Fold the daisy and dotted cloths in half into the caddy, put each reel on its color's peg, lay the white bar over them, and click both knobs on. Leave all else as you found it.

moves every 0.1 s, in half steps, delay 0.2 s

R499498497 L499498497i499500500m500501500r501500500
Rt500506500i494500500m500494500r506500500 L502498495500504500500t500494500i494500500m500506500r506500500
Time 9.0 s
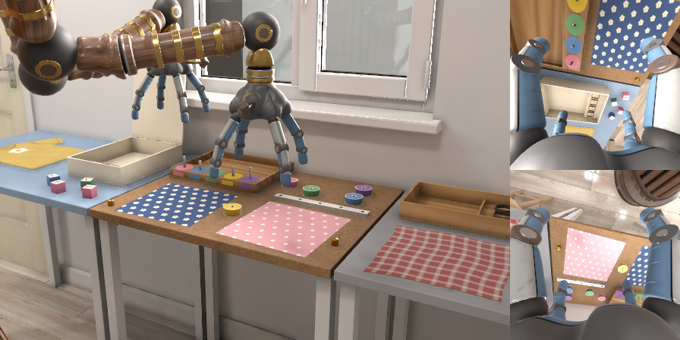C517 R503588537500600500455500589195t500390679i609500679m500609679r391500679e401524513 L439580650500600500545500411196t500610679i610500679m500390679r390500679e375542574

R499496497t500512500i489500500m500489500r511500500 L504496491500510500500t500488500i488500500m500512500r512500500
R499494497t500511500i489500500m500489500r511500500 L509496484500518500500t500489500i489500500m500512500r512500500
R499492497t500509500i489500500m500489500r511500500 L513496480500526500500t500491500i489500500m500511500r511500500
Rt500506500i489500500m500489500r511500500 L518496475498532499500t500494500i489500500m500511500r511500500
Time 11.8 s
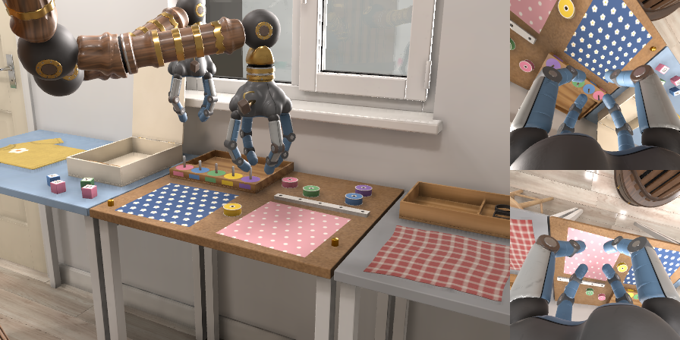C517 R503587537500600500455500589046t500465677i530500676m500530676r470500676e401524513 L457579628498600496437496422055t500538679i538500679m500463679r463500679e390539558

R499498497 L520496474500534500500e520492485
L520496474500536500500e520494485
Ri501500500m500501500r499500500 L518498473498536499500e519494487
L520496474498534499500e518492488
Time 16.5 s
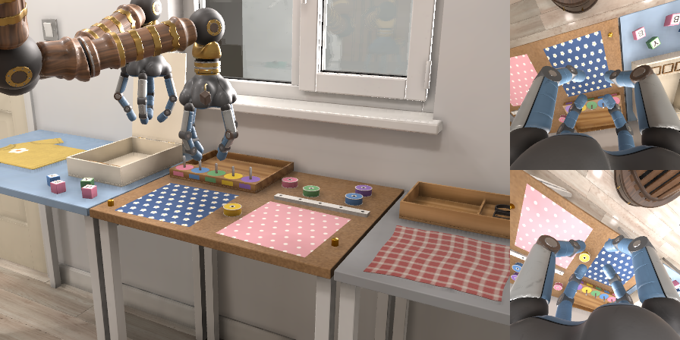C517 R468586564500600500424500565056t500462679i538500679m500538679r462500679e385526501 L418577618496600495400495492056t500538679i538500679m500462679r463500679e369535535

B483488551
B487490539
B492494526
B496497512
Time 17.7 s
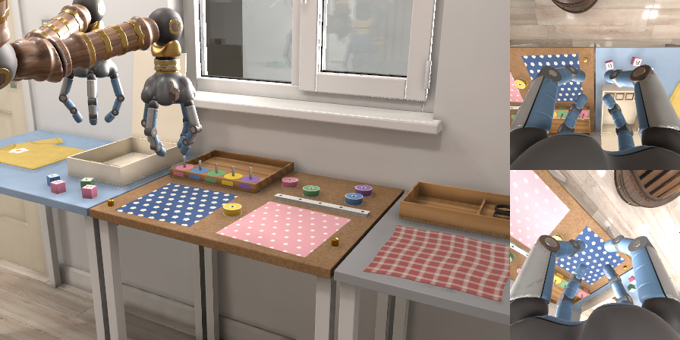C517 R449586572500600500414500550056t500462679i538500679m500538679r462500679e379527495 L390577615497600494403495475056t500538679i538500679m500463679r463500679e357535526

hold
R500498500
R499496502502500501500
R500494504
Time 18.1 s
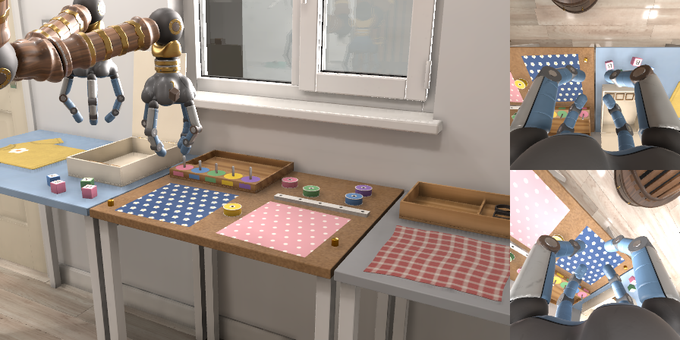C517 R449586572500600500414500550056t500462679i538500679m500538679r462500679e379526495 L390577616497600494403495475056t500538679i538500679m500463679r463500679e357535526

R502492510504502500500e511502505
R502490514506502501500e514504502
R503490517506502501500e515502506
R504488519506502501500e516502509
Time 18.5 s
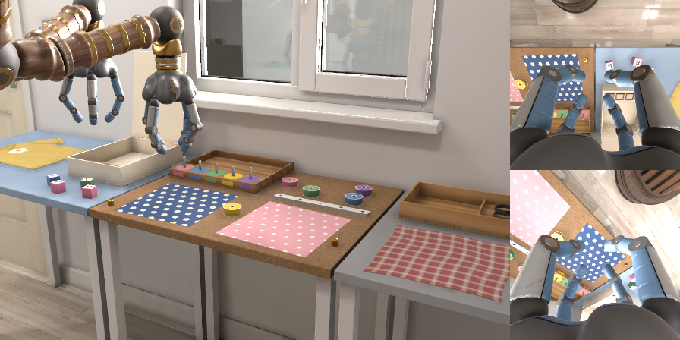C517 R449585575499600503414498551056t500462679i538500679m500538679r462500679e381527495 L390577616497600494403495475056t500538679i538500679m500463679r463500679e357535526

R503486523508502501500e518504508
R502484525510502502500e518504508
R503482528510502502500e520502509
R501480531510502502500e525502509
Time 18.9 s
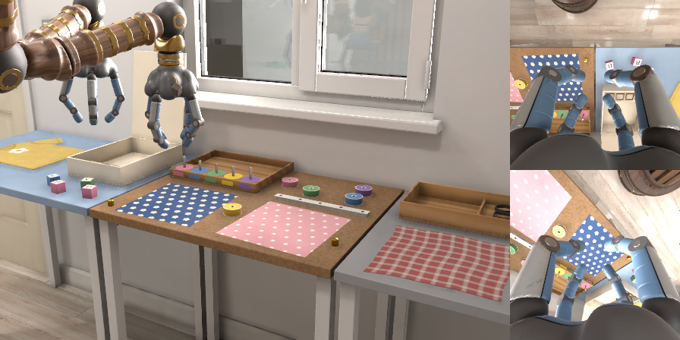C517 R450582581499600508415495552056t500462679i538500679m500538679r462500679e384528496 L390577616497600494403495475056t500538679i538500679m500463679r463500679e357536526

R501480533512502503500e525504507
R501480533512502503500e525506507
R499478532513502506500e528506506
R496476533513502506500e530506507
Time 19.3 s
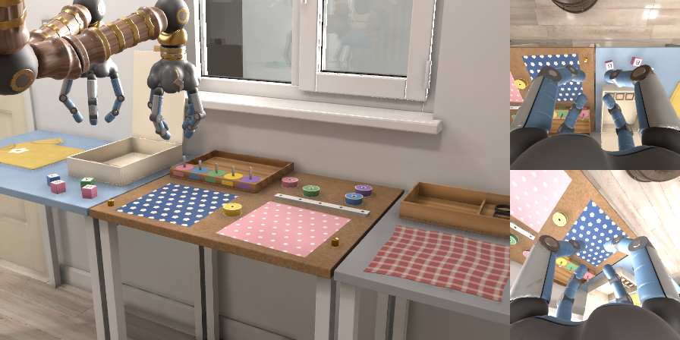C517 R450578589497599515416489553056t500462679i538500679m500538679r462500679e389529497 L390577616497600494403495475056t500538679i538500679m500463679r463500679e357535526

R494476534513502506500e531506505
R492478534512502507500e533506504
R489480530512500507500e534506502
R485480528511500509500e532506501
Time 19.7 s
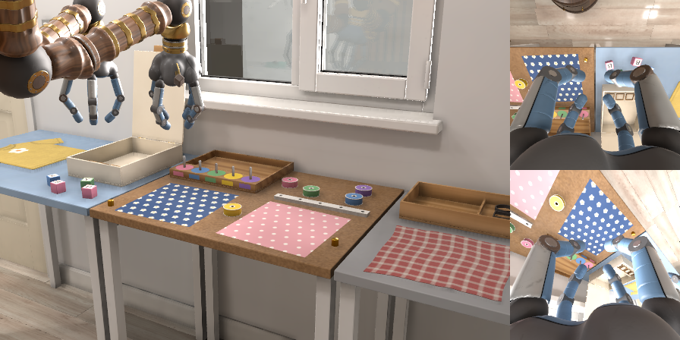C517 R449573598492597524418480553056t500462679i538500679m500538679r462500679e395530498 L390577616497600494403495475056t500538679i538500679m500463679r463500679e357535526

R482482527510500511500e535508500
R479484523509500510500e536508498
R476486520509500510500e535508496
R473488516508500512500e536508494
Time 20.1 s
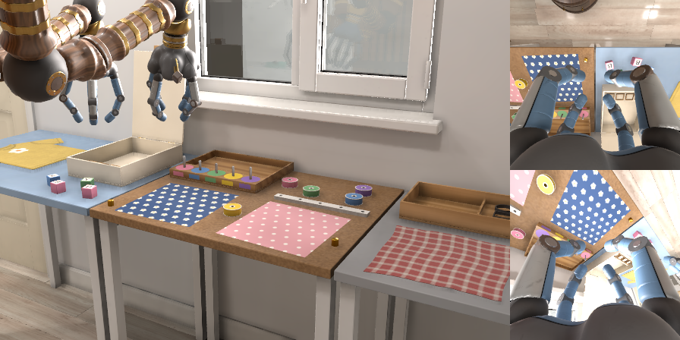C517 R444569604486594530419471552056t500462679i538500679m500538679r462500679e402532497 L390577616497600494403495475056t500538679i538500679m500463679r463500679e357536526

R470490513505500513500e536506494
R470492509503500512500e533506495
R472494505503500512500e531506494
R474494504502500510500e530504496
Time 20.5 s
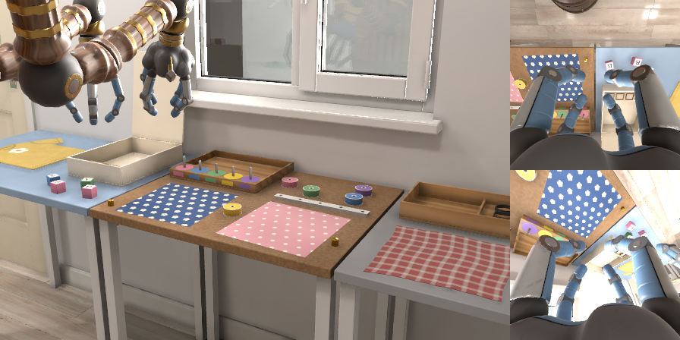C517 R438567607479592532422464551056t500462679i538500679m500538679r462500679e409534495 L390577616497600494403495475056t500538679i538500679m500463679r463500679e357535526

R479496504499502506500e531502499
R484496502498502504500e530500500
R490494502497504501500e529500504
R497494503496506498500e528498506
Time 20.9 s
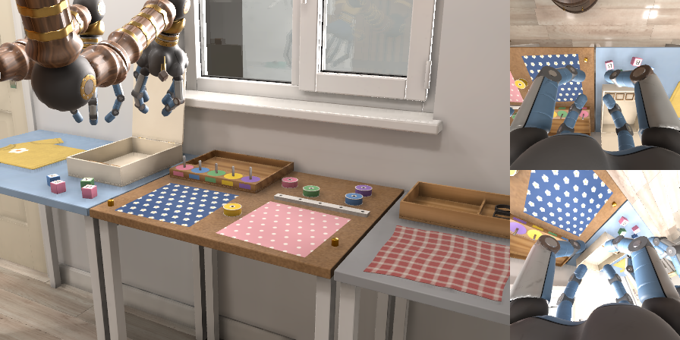C517 R433567609475591532424461552056t500462679i538500679m500538679r462500679e416535493 L390577616497600494403495475056t500538679i538500679m500463679r463500679e357535526

R501496503495506496500e528498506
R504496502496506494500e529498504
R504498500496508494500e528498501
R505500498496508494500e528498501
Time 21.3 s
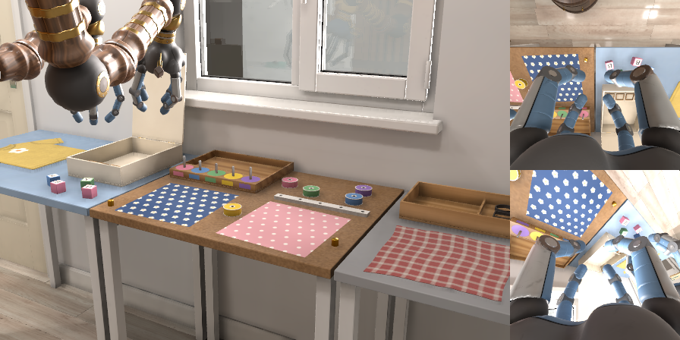C517 R434566610480593530426466558056t500462679i538500679m500538679r462500679e422535493 L390577616497600494403495475056t500538679i538500679m500463679r463500679e357536526

R504504495496508494500e529498500
R505508493495508491500e529498498
R504510491495508491500e528498497
R503512488494508493500e528498497
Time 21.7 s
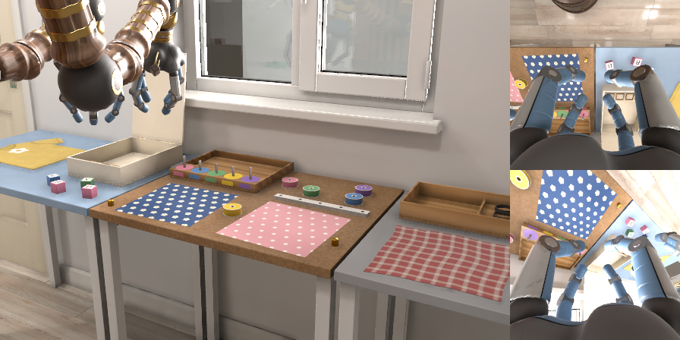C517 R435567609488595528428472563056t500462679i538500679m500538679r462500679e428535492 L390577616497600494403495475056t500538679i538500679m500463679r463500679e357535526

R503512488496508494500e528498497
R501508492496508494500e529496500
R500504496497508497500e531494503
R497496501498510499500e536490507
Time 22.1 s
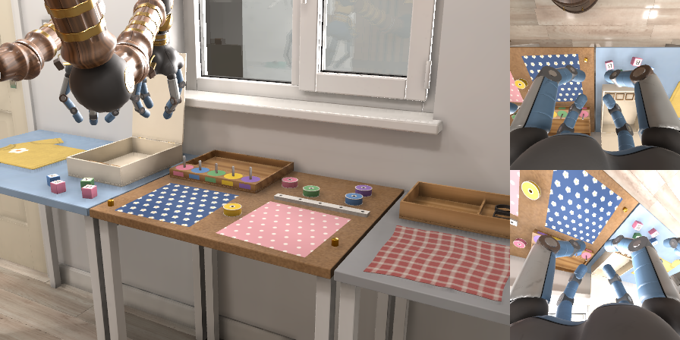C517 R436570607493597525430477568056t500462679i538500679m500538679r462500679e433535491 L390577616497600494403495475056t500538679i538500679m500463679r463500679e357535526

R499488508499510502500e540486513
R498478514503508503500e547482518
R501472518502508505500e552478521
R503468519501510507500e559472526
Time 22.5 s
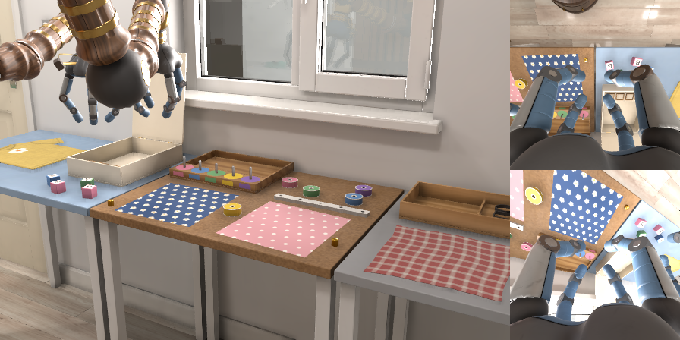C517 R435567610495596526436477573056t500462679i538500679m500538679r462500679e441533492 L390577616497600494403495475056t500538679i538500679m500463679r463500679e357535526

R506466516500510509500e564468524
R511470509499510508500e565466520
R516474503497510507500e567464517
R521480496496510509500e569464513
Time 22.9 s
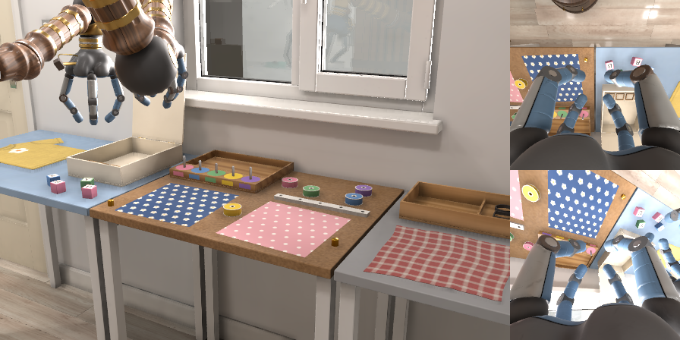C517 R437562613492596526443474578056t500462679i538500679m500538679r462500679e454527496 L390577616497600494403495475056t500538679i538500679m500463679r463500679e357535526

R526488490494512508500e569464507
R530496483491512505500e568462504
R533500475489512504500e566462499
R538506469488514503500e562462494
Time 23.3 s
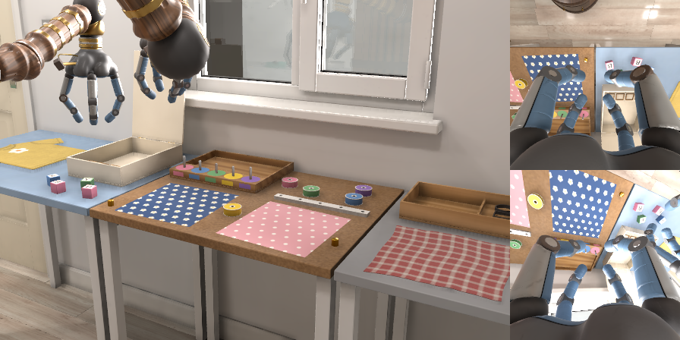C517 R442559611490597522451476584056t500462679i538500679m500538679r462500679e469520497 L391577615497600494403495475056t500538679i538500679m500463679r463500679e357536526

R540510463488514503500e557464490
R542514460488512503500e554468487
R544516456487510501500e551472483
R544518454487510499500e545474483
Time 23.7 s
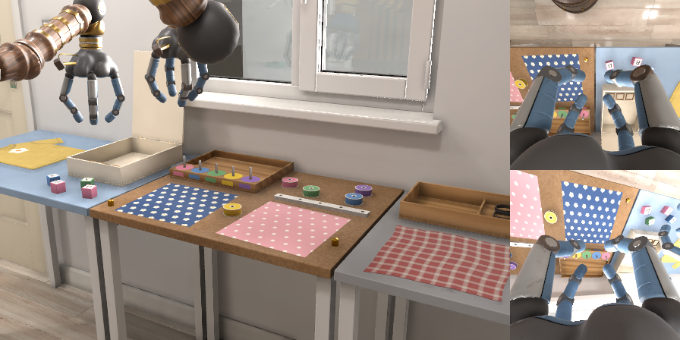C517 R451562603490598515461482590056t500462679i538500679m500538679r462500679e481513493 L391577615497600494403495475056t500538679i538500679m500463679r463500679e356535526

R544520454487510499500e540476478
R541520452489508500500e534480478
R539518452490508498500e530484476
R536518453491506496500e526486476
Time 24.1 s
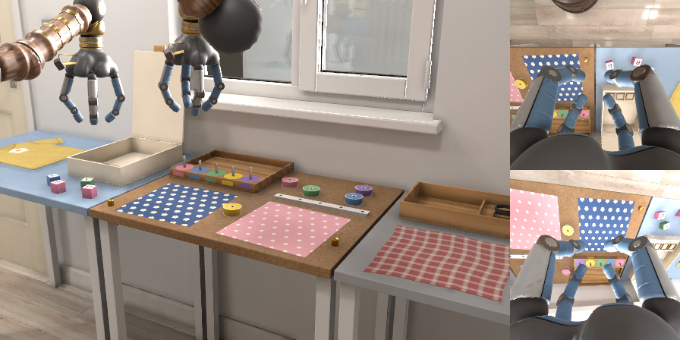C517 R461567593492599507467490594056t500462679i538500679m500538679r462500679e490509486 L391577615497600494403495475056t500538679i538500679m500463679r463500679e357536526

R533518455490506498500e522488479
R529518458492504499500e520490480
R527516459493504497500e518492479
R523514462493504497500e515492480
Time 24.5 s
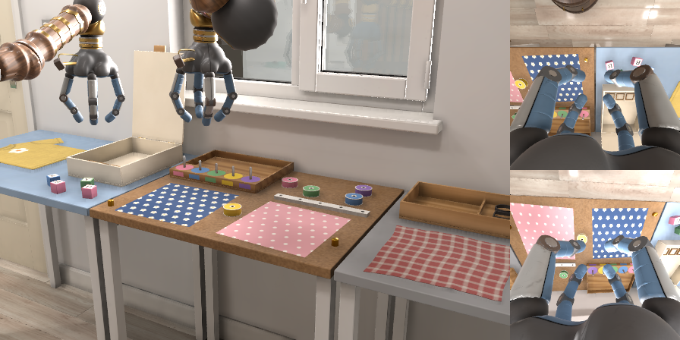C517 R470572582494600501472497596056t500462679i538500679m500538679r462500679e496507480 L391577615497600494403495475056t500538679i538500679m500463679r463500679e357536526

R520514465495502498500e512494483
R519512467495502498500e511494485
R516510470e510496487
R512508473496502500500e507496490
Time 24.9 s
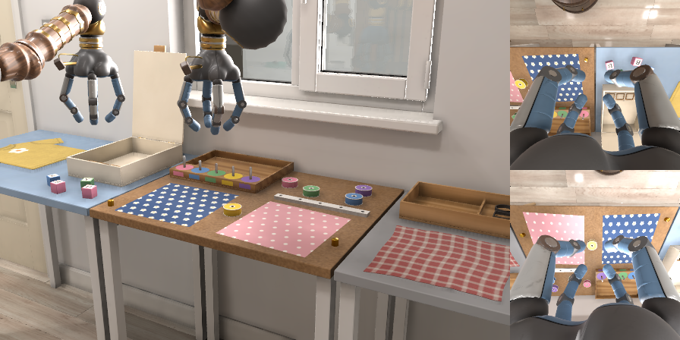C517 R475575574496600497474502597056t500462679i538500679m500538679r462500679e499506474 L391577615497600494403495475056t500538679i538500679m500463679r463500679e357535526

R511506476496502500500e505496493
R508506482496500498500e504496495
R505506485e503498497
R503502488498500499500
